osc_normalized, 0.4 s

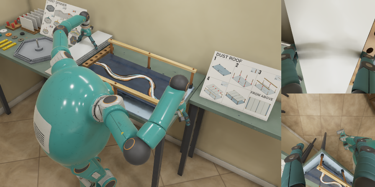R 216 -442 1135, 0 0 -100, -93 37 0, 126, tips 0 -75 146, 12 74 147, -12 74 147. L 433 690 917, 0 0 -100, 34 -94 0, 126, tips 0 88 137, 12 -83 141, -12 -83 141. Base. Camera -408 -956 2000, 49 58 -65, 78 -62 3

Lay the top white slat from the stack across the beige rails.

[0.000, 0.000, 0.000, 0.000, 0.000, 0.000, -1.00, 0.000, 0.000, 0.000, 0.000, 0.000, 0.000, 0.000, 0.000, 0.000, 0.000, 0.000, 0.000, 0.000, 0.000, 0.000, -0.99, 0.000, -0.134, 0.055, 0.000, 0.075, 0.028, 0.000, 0.096, 0.043, 0.000, 0.000, 0.000]
